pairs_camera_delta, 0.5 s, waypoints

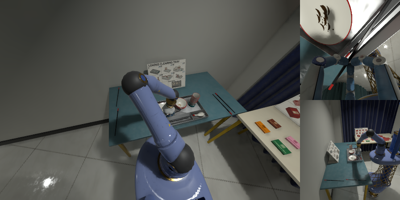R 135 133 818, -4 65 76, 42 69 -58, 5, tips 0 -13 133, 9 6 132, -7 5 133. Base. Camera 1602, 0 -63 -78

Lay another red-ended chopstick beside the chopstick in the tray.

position x=+77 y=+23 z=+13 rotation rx=-0.2 ry=+6.9 rz=+8.3 grip=-2 thumb thumb_x=+0 thumb_y=+1 thumb_z=+0 index index_x=+0 index_y=+0 index_z=+0 middle middle_x=+0 middle_y=-1 middle_z=-1
